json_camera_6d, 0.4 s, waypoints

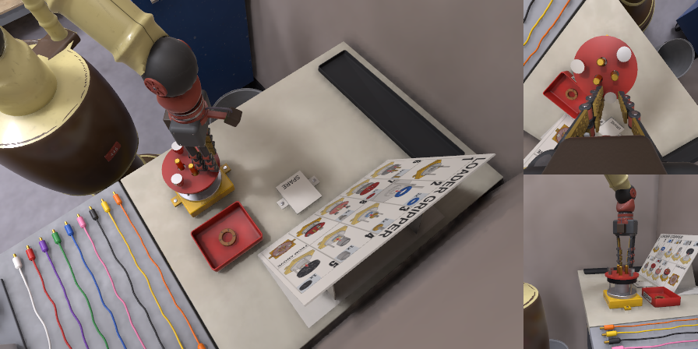R -118 -39 722, 6 42 91, 10 -91 41, 30. Base. Camera 784, -5 -41 -91
{"arm": {"position": [-0.118, -0.039, 0.722], "rotation": [-0.993, -0.063, 0.096, 0.097, -0.906, 0.412], "gripper": 0.030}, "base": [0.000, 0.000, 0.000]}

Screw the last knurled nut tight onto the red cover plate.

{"arm": {"position": [-0.119, -0.044, 0.711], "rotation": [-0.993, -0.062, 0.097, 0.097, -0.906, 0.413], "gripper": 0.030}, "base": [0.000, 0.000, 0.000]}
